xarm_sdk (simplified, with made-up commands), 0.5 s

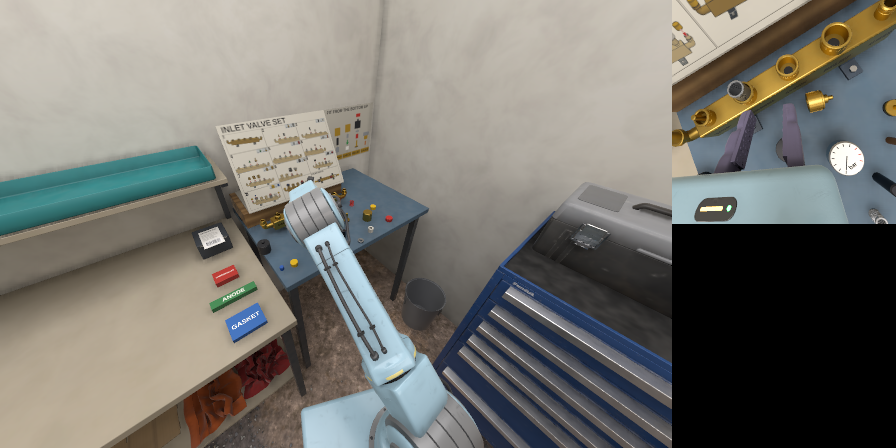R 818 103 934, 77 3 -64, 5 -100 1, 33. Head -13 38. Camera 24 166 1460, 76 -18 -62, -23 -97 0
arm.set_servo_cartesian([818.3, 102.7, 934.0, 179.1, -50.2, 3.7])
arm.set_gripper_position(391)
head.move(-13.1, 38.3)

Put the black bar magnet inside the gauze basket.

arm.set_servo_cartesian([749.4, 15.2, 912.2, 179.5, -41.9, 6.1])
head.move(-13.1, 38.2)
